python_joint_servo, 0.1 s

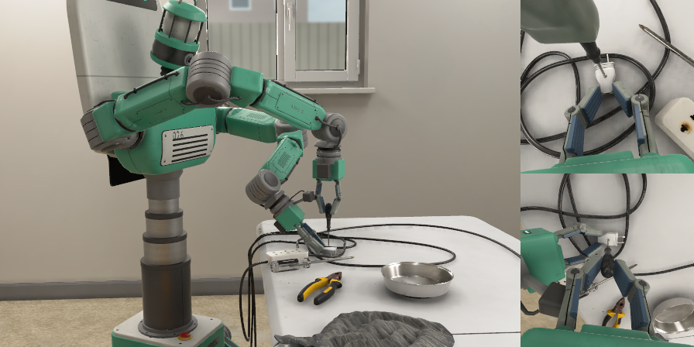R joints 113 10 52 75 -57 -66 -37, 585 -96 860, 0 0 -100, 100 -3 0, 16. L joints 85 -12 69 76 46 82 -68, 559 -97 758, 68 14 -72, 20 -98 0, 17. Torso joints 224. Base. Camera 1001 -1444 1168, -41 90 -15, 91 41 -1
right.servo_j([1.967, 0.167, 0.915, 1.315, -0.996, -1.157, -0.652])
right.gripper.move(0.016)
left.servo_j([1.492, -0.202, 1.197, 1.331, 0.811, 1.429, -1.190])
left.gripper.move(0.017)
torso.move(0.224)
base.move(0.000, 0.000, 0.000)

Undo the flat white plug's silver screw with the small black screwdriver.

right.servo_j([2.008, 0.135, 0.842, 1.319, -0.918, -1.115, -0.185])
right.gripper.move(0.008)
left.servo_j([1.492, -0.202, 1.198, 1.331, 0.812, 1.428, -1.192])
left.gripper.move(0.010)
